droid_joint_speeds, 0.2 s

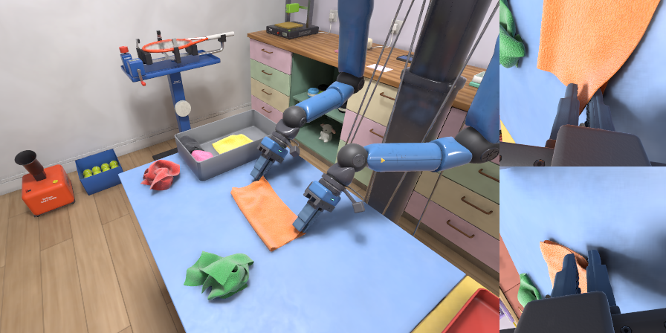R joints -8 -22 113 -5 -46 97, 455 -175 26, 71 4 -71, -71 -4 -71, 13. L joints -30 -11 105 -25 -55 -53, 482 69 26, 71 -1 -71, -71 1 -71, 13. Torso joints 702. Base. Camera 850 402 607, -42 -66 -62, -83 56 -3

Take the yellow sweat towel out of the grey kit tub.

[0.08, -0.03, 0.06, 0.08, -0.02, -0.12, 0.86, 0.03, -0.08, 0.10, 0.03, -0.01, -0.05, 0.86, 0.000, 0.000, 0.000, 0.00]
